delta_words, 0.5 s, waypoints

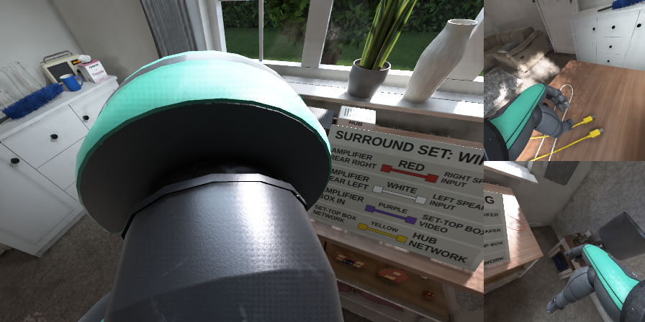R 502 263 -33, 0 100 0, 99 0 17, 96, tips 15 -12 123, 21 106 124, 4 106 125, -13 107 122, -28 104 102. L -168 466 638, -16 94 30, 88 0 48, 22, tips 15 -28 125, 24 -65 125, 6 -65 125, -10 -40 66, -22 -39 60. Base. Head 80 46. Camera 592, -5 72 69, 100 7 0

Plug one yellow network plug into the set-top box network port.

R right 0 L left 15 down 78 away 25 tipnear 1 tipleft 1 close 1t500500500i500500500m500500500r500499500l501500499
